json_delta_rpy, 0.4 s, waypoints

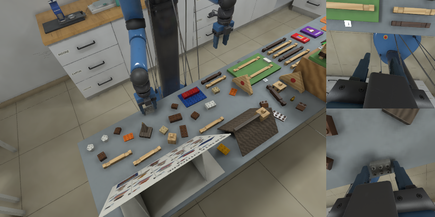R 302 -285 25, 0 0 -100, 0 -100 0, 59. L 165 213 151, 0 0 -100, 0 -100 0, 50. Base. Camera 864 -356 750, -58 15 -80, 39 92 -11

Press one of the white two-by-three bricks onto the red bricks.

{"right": {"position": {"x": 0.3, "y": 0.0, "z": -3.7}, "rotation": {"roll": 0.0, "pitch": -0.1, "yaw": 0.0}, "grip": 0.21}, "left": {"position": {"x": -0.3, "y": -0.2, "z": -0.4}}, "base": {"forward": 0.3, "left": -0.1, "turn_left": 0.0}}
